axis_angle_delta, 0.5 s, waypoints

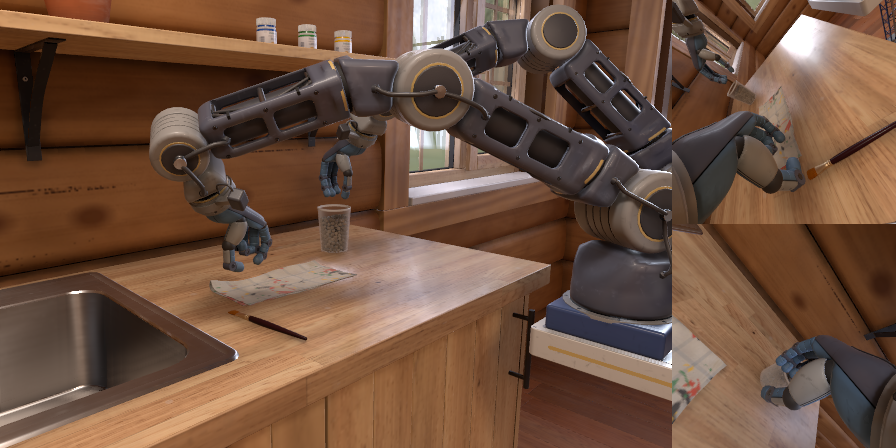R 704 251 148, 0 0 -100, 100 -3 0, 32, tips 12 17 104, 18 62 105, 4 62 106, -10 62 102. L 590 547 74, 0 0 -100, -26 97 0, 16, tips 14 -19 91, 14 -59 91, 5 -37 62, -8 -34 55. Camera -30 964 292, 70 -68 -20, -70 -72 0

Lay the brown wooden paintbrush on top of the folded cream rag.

right position: -1.4 -1.4 0.6; rotation: -0.20 0.03 -0.98 0.7; gripper: 3.3; thumb: 0.0 0.0 0.1; index: 0.0 0.1 0.0; middle: 0.0 0.0 0.0; ring: 0.0 0.0 0.0
left position: -4.0 1.1 -4.4; rotation: 0.01 0.02 -1.00 10.9; gripper: 1.6; thumb: 0.0 0.1 0.0; index: 0.0 0.0 0.1; middle: 0.0 0.0 0.0; ring: 0.0 0.0 0.1
